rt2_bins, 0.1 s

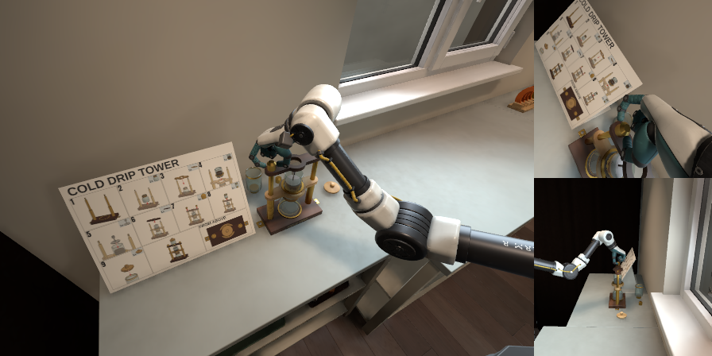R 648 -406 240, -2 -1 -100, 95 -31 -1, 8, tips 4 30 107, 30 62 108, 6 45 70, -10 42 62, -22 41 56. Base. Camera 535 63 662, 19 -70 -69, -96 -27 1

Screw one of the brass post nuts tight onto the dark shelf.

0 128 128 128 128 128 128 255 130 130 128 127 126 128 128 128 128 128 128 128 128 128 128 128 128 128
